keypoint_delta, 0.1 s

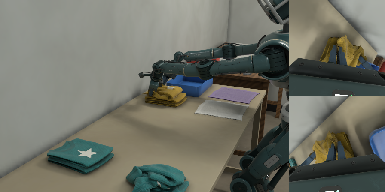R 102 606 2126, -53 84 -15, 55 47 68, 7. L 40 610 1995, -20 84 50, 17 -47 86, 5. Base. Camera 676, 0 30 95, 100 0 0

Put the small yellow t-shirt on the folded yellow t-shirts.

R499501500494495492507505508 L499501500503493513498506489 B500500500
